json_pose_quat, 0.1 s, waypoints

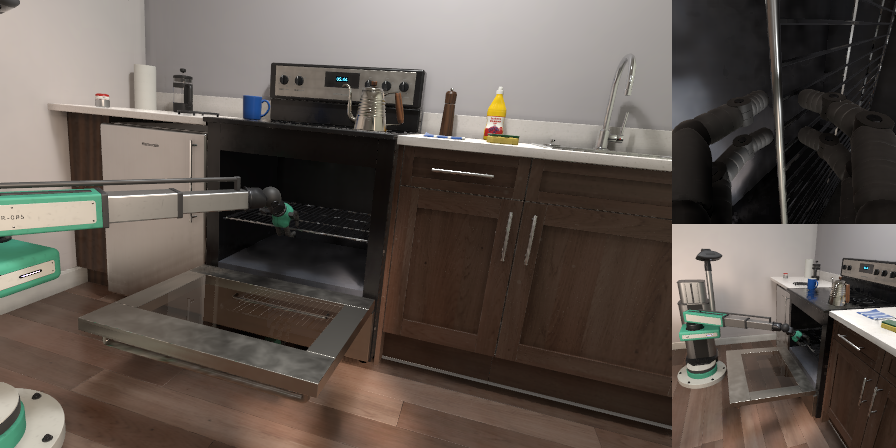R 508 929 509, 0 78 -62, 0 62 78, 23, tips 18 -20 146, 18 19 146, -18 20 146, -18 -18 146. Camera 1174 -612 951, -29 93 -24, 95 31 8
{"arm": {"position": [0.508, 0.929, 0.509], "rotation": [0.001, -0.002, -0.901, -0.434], "gripper": 0.023, "thumb": [0.018, -0.020, 0.146], "index": [0.018, 0.019, 0.146], "middle": [-0.018, 0.020, 0.146], "ring": [-0.018, -0.018, 0.146]}}

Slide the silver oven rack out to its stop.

{"arm": {"gripper": 0.014, "thumb": [0.018, -0.015, 0.146], "index": [0.018, 0.014, 0.146], "middle": [-0.018, 0.015, 0.146], "ring": [-0.018, -0.012, 0.146]}}
